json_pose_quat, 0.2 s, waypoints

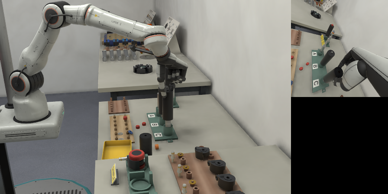R 682 -150 219, 0 0 -100, 66 75 0, 24, tips 21 35 176, 22 96 178, 9 64 89, -14 61 79, -31 60 72. Base. Camera 425 -1483 701, 11 93 -35, 99 -13 -3
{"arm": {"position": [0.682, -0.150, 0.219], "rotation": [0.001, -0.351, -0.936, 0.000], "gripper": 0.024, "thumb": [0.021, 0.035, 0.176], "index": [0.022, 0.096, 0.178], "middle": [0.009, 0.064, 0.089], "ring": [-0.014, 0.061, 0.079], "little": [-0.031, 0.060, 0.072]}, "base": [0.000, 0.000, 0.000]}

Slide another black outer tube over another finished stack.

{"arm": {"position": [0.682, -0.149, 0.216], "rotation": [0.001, -0.351, -0.936, -0.001], "gripper": 0.008, "thumb": [0.024, 0.059, 0.170], "index": [0.025, 0.072, 0.171], "ring": [-0.014, 0.062, 0.079], "little": [-0.030, 0.059, 0.072]}}
